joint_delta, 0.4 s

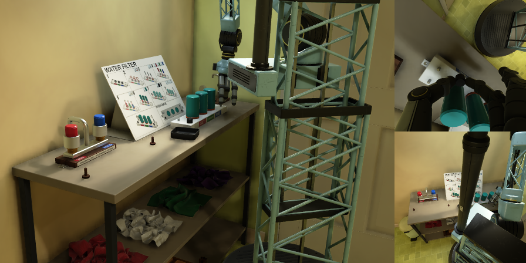R joints -33 39 -24 130 -123 -25 -36, 516 133 941, -4 10 -99, -100 8 5, 19, tips 0 -22 175, 30 94 177, 0 20 177, -30 95 176. Torso joints 637. Camera -1373 762 1400, 92 -25 -30, -25 -97 3

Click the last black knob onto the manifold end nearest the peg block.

R520537492420421457425485t500510497i500501500m500485494r500500500
